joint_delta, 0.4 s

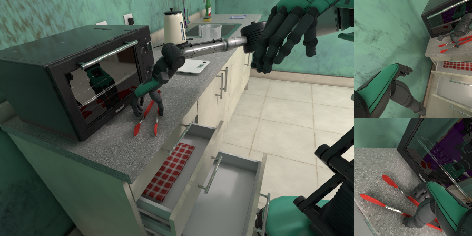R joints 63 46 -52 67 41 -65 42, 657 -392 927, 0 0 -100, 91 -41 0, 66, tips 15 5 124, 21 88 126, 4 84 126, -12 83 122, -27 84 111. L joints 117 15 -83 103 77 -96 87, 424 -74 1179, 0 0 -100, -100 0 0, 96, tips 15 12 123, 21 -106 124, 4 -106 125, -13 -107 122, -28 -104 102. Torso joints 291. Camera 718 214 1316, -21 -79 -58, -95 31 -8

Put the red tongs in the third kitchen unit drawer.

R500500500500500500500494t500499500i500494500m500492500r500492500l499507498
